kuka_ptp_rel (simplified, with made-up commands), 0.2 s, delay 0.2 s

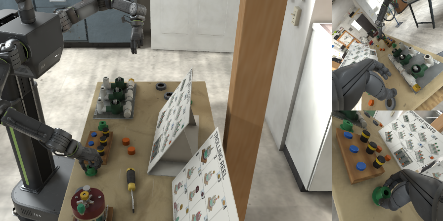R joints 92 72 -115 77 130 -42 -60, 527 -425 39, 0 0 -100, 72 69 -1, 25, tips 13 19 104, 20 57 105, 5 55 105, -8 34 51, -17 33 46. L joints 114 77 -110 109 123 -66 -49, 443 280 203, 1 0 -100, -26 97 0, 31, tips 13 -17 105, 20 -61 105, 6 -61 105, -9 -34 55, -18 -32 50. Torso joints 737. Base. Camera 1089 -1310 995, -24 79 -56, 96 29 1

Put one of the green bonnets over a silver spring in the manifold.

R: PTP_REL {A1 3.77, A2 3.33, A3 0.77, A4 10.92, A5 -9.15, A6 -1.07, A7 12.46}
R: GRIP(9.7)
R: SET_ring({ring_x 0.1, ring_y 0.4, ring_z -1.4})
R: SET_little({little_x -0.5, little_y 0.6, little_z -1.4})
L: PTP_REL {A1 -0.07, A2 -0.15, A3 -0.02, A4 -0.19, A5 0.06, A6 0.03, A7 -0.08}
